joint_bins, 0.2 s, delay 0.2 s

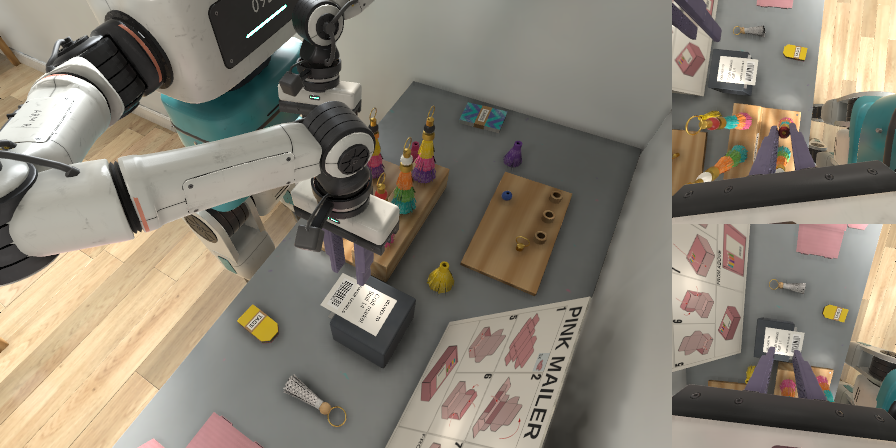R joints 113 48 -113 114 -79 79 -28, 416 -211 215, 0 -1 -100, -100 0 0, 33. L joints 108 10 -104 129 87 -60 45, 256 -52 198, 7 -25 -97, -97 -26 0, 21. Torso joints 406. Base. Camera 610 -468 773, -37 46 -81, 84 54 -8

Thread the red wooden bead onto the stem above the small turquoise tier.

128 128 128 128 128 128 128 67 126 127 125 128 124 129 130 37 128 128 128 128
